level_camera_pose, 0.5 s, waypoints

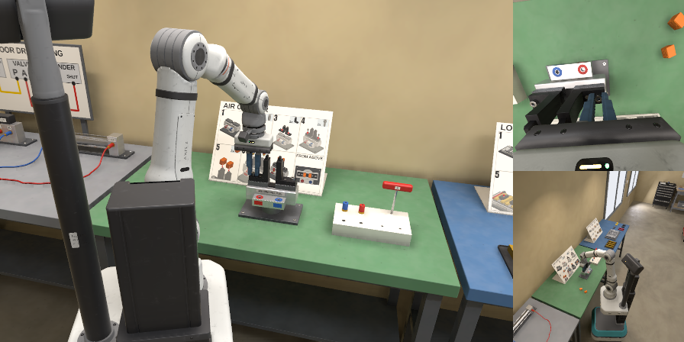R 1 539 1127, 1 100 -1, -97 1 25, 12. Base. Camera 678, 1 43 90, 100 -2 0
R500635532501600499403501525012 B500500500

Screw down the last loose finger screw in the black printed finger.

R500635532500600500403500526027
